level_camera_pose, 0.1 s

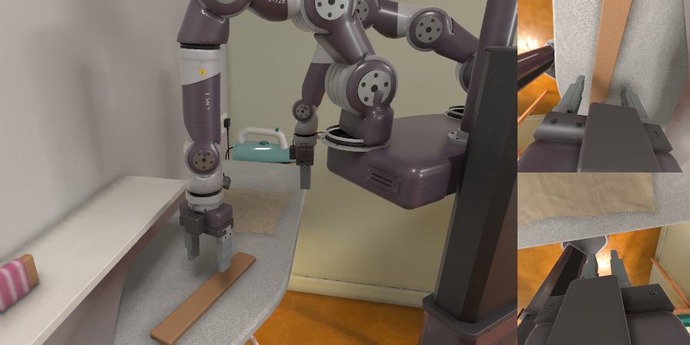R 142 441 1012, 5 100 0, 17 0 99, 26. L -100 440 627, 0 100 0, -87 0 50, 67. Base. Camera 1410, 0 37 93, 100 0 0
R535610503505600500517500599026 L475610407500600500413500550067 B500500500

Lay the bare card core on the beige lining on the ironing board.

L475612407500600500413500550067
